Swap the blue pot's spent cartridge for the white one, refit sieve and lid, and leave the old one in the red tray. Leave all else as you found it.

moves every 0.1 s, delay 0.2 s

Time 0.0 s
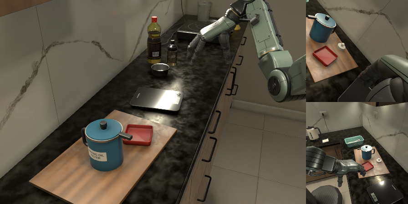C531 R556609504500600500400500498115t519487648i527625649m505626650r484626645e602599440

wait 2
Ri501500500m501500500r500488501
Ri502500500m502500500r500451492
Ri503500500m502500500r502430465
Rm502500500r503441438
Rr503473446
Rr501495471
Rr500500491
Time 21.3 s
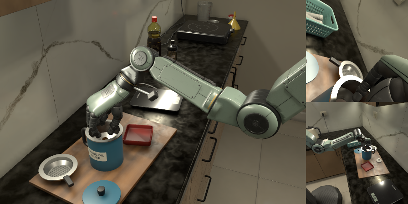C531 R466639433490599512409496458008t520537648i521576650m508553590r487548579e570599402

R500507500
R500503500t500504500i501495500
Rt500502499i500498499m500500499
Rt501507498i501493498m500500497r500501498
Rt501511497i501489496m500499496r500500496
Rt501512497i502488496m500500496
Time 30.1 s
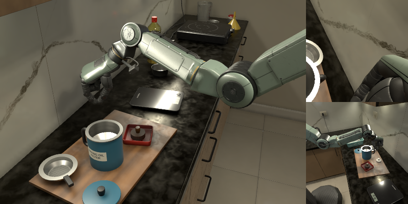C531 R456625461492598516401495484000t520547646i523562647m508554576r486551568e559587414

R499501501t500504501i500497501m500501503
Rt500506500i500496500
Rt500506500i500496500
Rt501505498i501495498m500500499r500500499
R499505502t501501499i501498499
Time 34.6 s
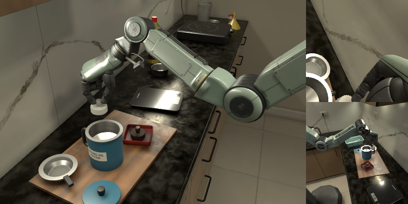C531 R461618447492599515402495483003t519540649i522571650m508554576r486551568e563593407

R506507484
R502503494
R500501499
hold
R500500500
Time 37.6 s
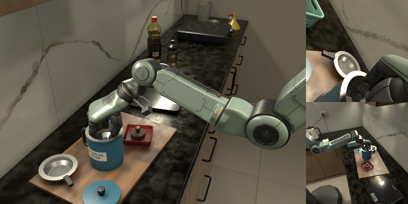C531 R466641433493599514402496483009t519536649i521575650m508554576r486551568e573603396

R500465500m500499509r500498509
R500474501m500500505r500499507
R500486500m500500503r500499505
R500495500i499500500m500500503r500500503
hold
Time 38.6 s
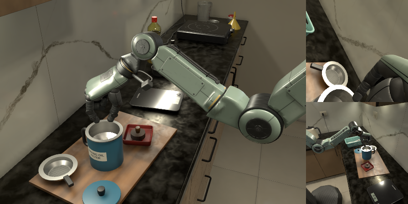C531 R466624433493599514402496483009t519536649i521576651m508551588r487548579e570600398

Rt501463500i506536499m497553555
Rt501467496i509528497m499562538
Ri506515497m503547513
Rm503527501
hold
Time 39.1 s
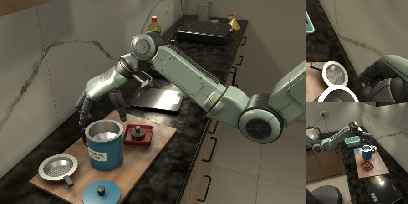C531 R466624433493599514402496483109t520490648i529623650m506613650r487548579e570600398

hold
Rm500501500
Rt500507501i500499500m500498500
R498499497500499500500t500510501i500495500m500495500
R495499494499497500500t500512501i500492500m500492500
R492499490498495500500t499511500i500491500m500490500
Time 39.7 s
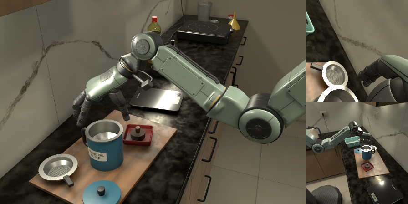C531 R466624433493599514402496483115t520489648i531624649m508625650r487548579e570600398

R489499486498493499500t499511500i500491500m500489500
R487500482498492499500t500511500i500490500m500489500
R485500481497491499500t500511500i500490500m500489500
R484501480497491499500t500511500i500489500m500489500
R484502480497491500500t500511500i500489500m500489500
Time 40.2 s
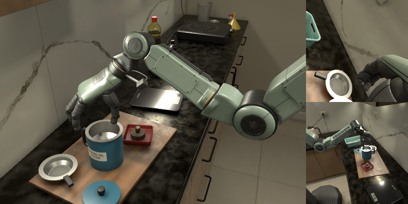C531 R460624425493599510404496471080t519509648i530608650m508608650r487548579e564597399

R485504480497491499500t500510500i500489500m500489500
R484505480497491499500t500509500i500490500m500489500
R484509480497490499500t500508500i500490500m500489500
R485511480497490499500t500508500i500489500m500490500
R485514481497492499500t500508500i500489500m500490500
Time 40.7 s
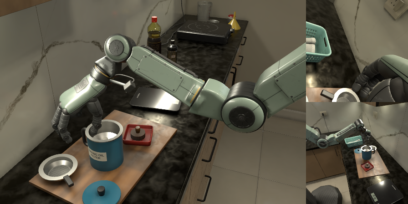C531 R452626415494600504410496456050t519523648i530592650m508592650r487548579e557592399

R486518483498493499500t500501500i500499500m500498500
R489521485499493499500t500498500i501500500m501500500
R491523488499494500500t500501500i500498500m500498500
R494523493499497500500t500501500i500499500m500499500
R497521496499498500500t501506499i499498499m500497499r500500499
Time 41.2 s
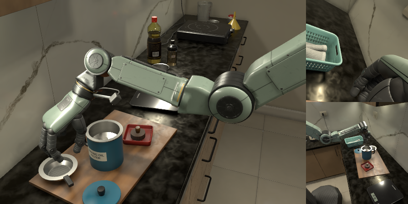C531 R444635405497600499419497442033t519530649i531583650m508582650r487548579e549585398

R499517498t500502500i500498500m500498500r500500501
R500512499t500502500i500499500m500499500r500500501
R500506500t500505499i500497500m500497499r500500498
Rt500500501i500499500m500499500r500501500
R500500500t500502500m500499500r500500499
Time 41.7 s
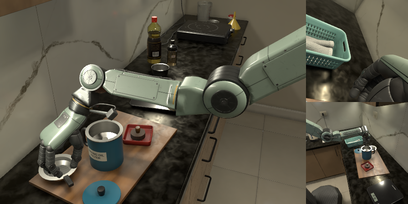C531 R442645402497600498421496439026t520533648i530579650m508579650r487548580e546582398

Rt500497501m500501501r500500501
R500501500
R500510500t500498500r500500501
R500519500
R500521500500501500500
R500518500t500502500m500498500
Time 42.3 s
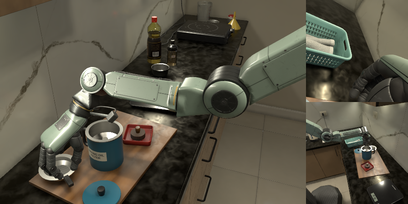C531 R443649402497600498421496439025t520533649i530578650m508578650r487549579e545581399

R500514500t500505500i500496500m500495500
R500509500m500495500
R500504500t500505500i500496500m500495500
R500501500t500504500i500496500m500495500
Rt500504500i500496500m500495500
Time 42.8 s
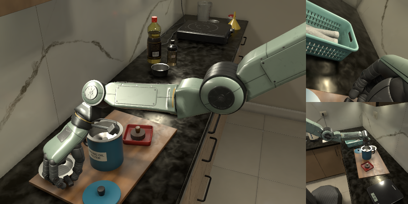C531 R442657402497600498420497440018t520537649i530575650m508574650r487549580e544580399

Rt500499500i500496501m500500499
Rt500501499i500501500m500498499
Rt501514496i499496498m500493497r500500499
Rt503527491i498490496m499487495r500500496
Rt504536485i498484494m499483492
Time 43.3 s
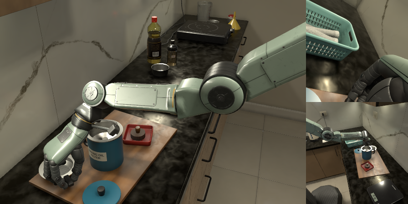C531 R442657402497600498420496440014t520538649i531572650m508571650r487549580e544580399

Rr500500496
Ri497483493m498482491r500500497
Rt503533486r500500497
R500495500r500501497
R500489500
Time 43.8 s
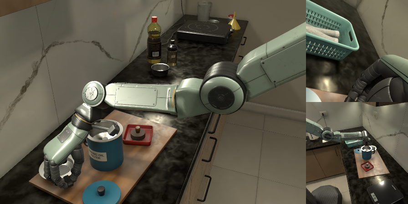C531 R442657402497600498420496440009t520542648i531571650m509570650r487549574e544580399

R500477500m500483492r500501497
R500463500
R500452500r500501497
R501447500
R508448504500497500500
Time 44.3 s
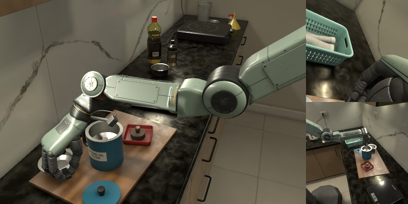C531 R442645402497600498420496440009t520542648i530571649m508570650r487550570e547583398

R517452509501494500500i498484494r500501499
R530463516501491501500
R541476522501488501500
R547489525502486501500
R549498526502485501500
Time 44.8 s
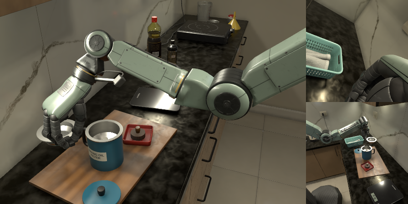C531 R450621406495600499425496433009t520542648i530571649m509570650r486551568e550585400

R548506526501484501500
R546510525501485501500
R538510520501488501500
R527508514501491500500
R514505508
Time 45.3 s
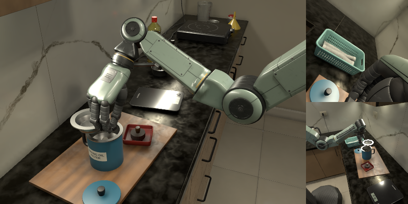C531 R478621421491600500448496415009t520542648i530571649m509570650r486552568e564594407

hold
hold
hold
R501510500500499501500
R501520500499499501500
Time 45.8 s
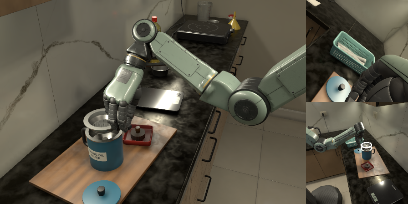C531 R483623424492600500453496412009t520542648i530571649m509570650r486552568e565594408

R501520500
R500513501
R500510500
R500507500
R500504500
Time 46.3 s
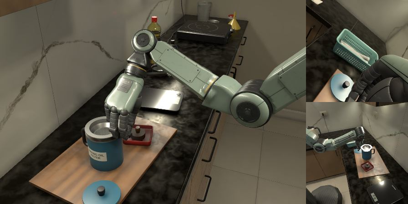C531 R483632424491600499454495411009t520542648i530571649m509570650r486552568e567596408

hold
hold
Rt502525490i499488495m499486493
Rt500509498i500496499m499495498
Rt500499500i500501500m499500500
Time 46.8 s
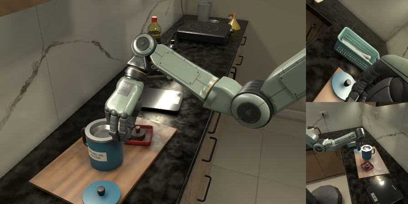C531 R483633424491600499454495411009t520542648i530571649m509570650r486552568e567596407

Ri499501500m500501500
Ri499501500
R500499500
R500490500t500499500i500502500m500501500
R499480498t500495499i500506500m500506499r500499502
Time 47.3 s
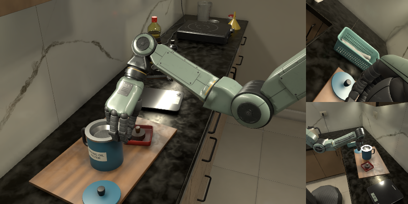C531 R483633424491600499454495411014t520539649i530573650m509572651r486552568e567596407

R495476490500503499500t500491500i500510500m499511499r500498506
R489481480499507498500t500493500i501507500m499508499r500497508
R483496470499510498500i501503500m500503500r500498508
R480513464499512498500i501499500r500499506
R480524463498512498500m500499500
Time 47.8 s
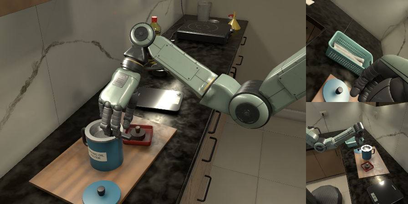C531 R478624416493600499446496416031t520531648i531582650m508582650r487548576e565596404

R481529466498511498500r500500502
R483534470499510498500
R485535474499509499500t500501500
R490530482499506500500
R495523490500504501500
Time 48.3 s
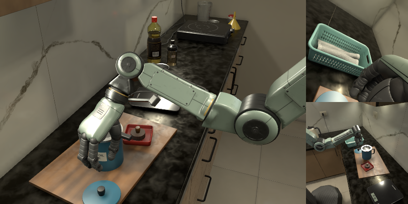C531 R469639399498600498431497428030t520531648i531581650m508581650r487548579e566599395

R499513496500502501500
R500504499
hold
hold
R500512500
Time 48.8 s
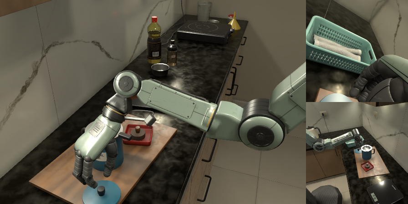C531 R467647395497600497427496432030t520532648i531581650m508581650r487548580e567600392

R500524499
R501525499
R500520500t500501500i500499500m500498500
R500515500t500504500i500496500m500495500
R500510500
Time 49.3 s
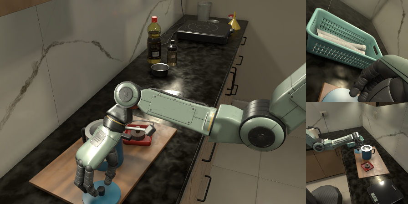C531 R467657395497600497427496431029t520532648i531580650m508580650r487548580e568601392

Rt500504500i500496500m500495500
Rt500504500i500496500m500495500
Rt500498500i500496500m500495500
Ri500496500m500495500
Ri500496500m500499500
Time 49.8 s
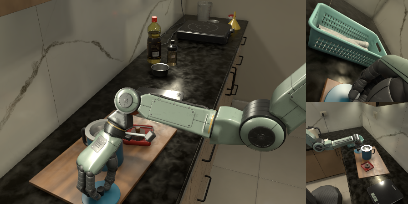C531 R467659395497600497427496431017t520537649i531574650m508573650r487548580e568601392

Ri500496500m500501500
Ri500495500
Ri500495500
Rt500501500i499499500m500499500
Rt500506499i499499499m500497499r500500499
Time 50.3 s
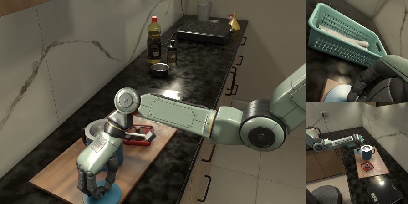C531 R467659395497600497427496431017t520533649i531568650m508572650r487548580e568601392

Rt500509499i499498499m500496499r500500496
Rt501507499m500497499
R500500500t501508498i499495498m500496498r500500496
Rt501509498i499494498r500500497
Ri499494498m499495498r500500497
Rr500501497
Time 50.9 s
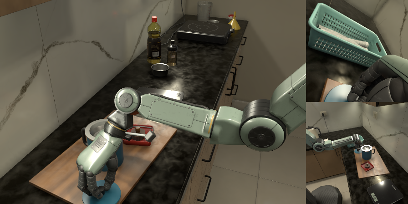C531 R467659395497600497427496431013t519536648i531568650m508570649r487548575e568601392

Rr500501497
Rr500501497
hold
Rt501509497r500501498
R500496500
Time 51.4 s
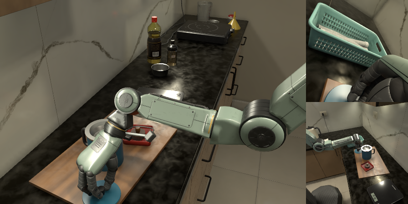C531 R467659395497600497427496431013t519536649i531568650m507569649r487549570e568601392

R500489500
R500477500t501509498m500497499r500502499
R500466500
R500457500t501511498i499494498m500496498
R500451501t501512497i498493498m500495498
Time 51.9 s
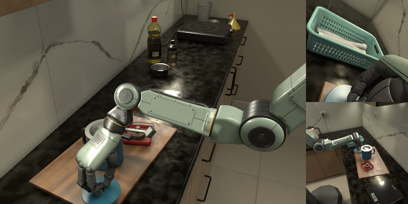C531 R467652395497600498427496431013t519537648i531568650m507569649r487551568e568601392

R500450504t501514496i498492497m500494497
R499453509500502499500
R498460523500507499500
R498468537499511500500
R498478545499512500500
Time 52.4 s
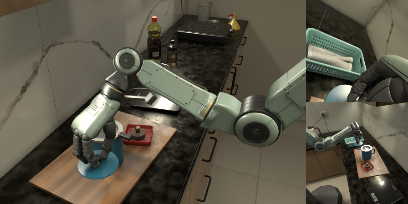C531 R467626398497600498425496434012t519537648i531567650m508569649r487552568e563597395

R498484549500513500500
R498490550500514500500
R497494547500514500500
R498500536501510500500
R499505523501507500500
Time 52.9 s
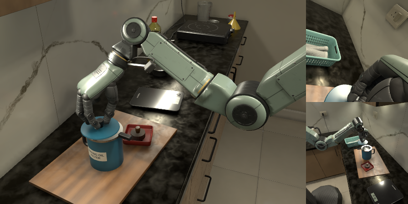C531 R466617422496600498412496452012t519537648i531567650m508569649r487552568e562594404

R500505511
hold
hold
hold
R500511499
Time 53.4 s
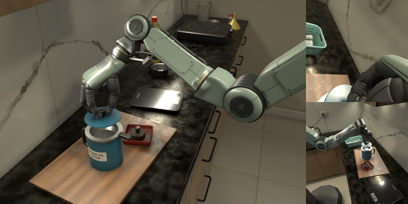C531 R465618433496600498407496462012t519537648i531567650m508569649r487552568e562592408

R500521499
R500523499
R500517500
R500512500
R501508500
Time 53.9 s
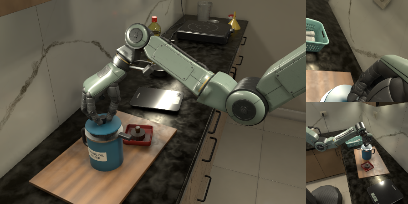C531 R465625433496600498407496462012t519537648i531567650m508569649r487552568e564594407

R501504500
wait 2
Rt500507498i499496499m500497499
Rt500499500i500499500m500499500
Ri500501500m500501500
hold
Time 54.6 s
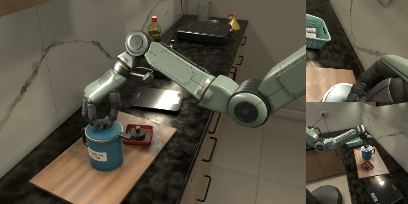C531 R465629433496600499407496462012t519537648i531567650m508569649r487552568e565594406

Rt500500499i500501500m500501500
R500498500t500499500i500501500m500502500
R500488500t500495500i500506500m500506500r500500501
R502475501t500498501i500505500r500498503
R510464504t500496500i500508500m500506500r500498505
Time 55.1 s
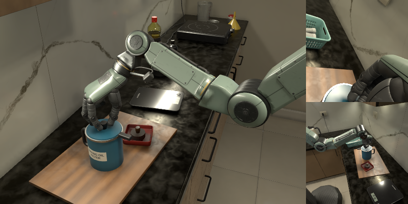C531 R465627433496600498407496462019t519533648i531571650m508573649r487552568e564594407

R519460507t501495500i500509500m500507500r500497507
R521468509t501492500i500511500m500509500r500499506
R518479508t500490500i500511500m500511500r500499506
R510491504t500489500i500511500m500511500
R502498501t500488500i500511500m500511500
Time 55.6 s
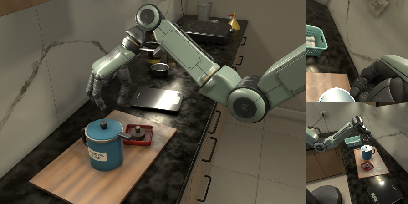C531 R473611436496600499407495462039t520526649i531584650m508584649r487549576e565593409

Rt500488500i500511500m500511500r500500501
Rt500489500i500511500m500511500
Rt500489500i500511500m500511500
Rt500489500i500511500m500511500
Rt500489500i500511500m500511500
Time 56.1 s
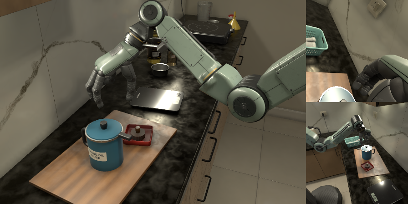C531 R474610437496600499407496462074t519508649i531602650m508602649r487549579e565593410

Rt500489500i500511500m500511500
Rt500489499i500511500m500511500
Rt500492499m500511500
Ri499504500m500508500
Ri500504499
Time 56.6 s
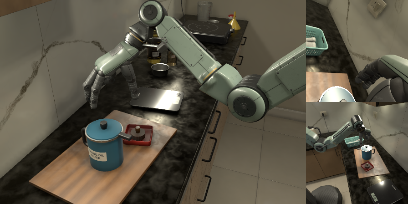C531 R474610437496600499407496462111t519490648i531621650m508620650r487549579e565593410

Ri500503499
hold
hold
hold
hold
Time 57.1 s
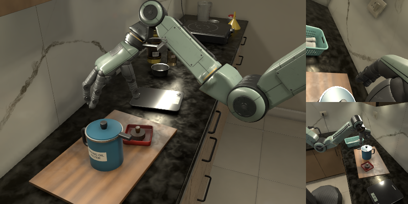C531 R474610437496600499407496462115t519487648i531622650m508626650r487549579e565593410

hold
hold
hold
hold
hold
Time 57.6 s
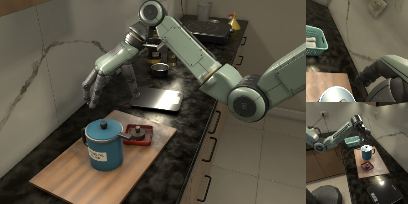C531 R474610437496600499407496462115t519487648i531622650m508626650r487549579e565593410

done
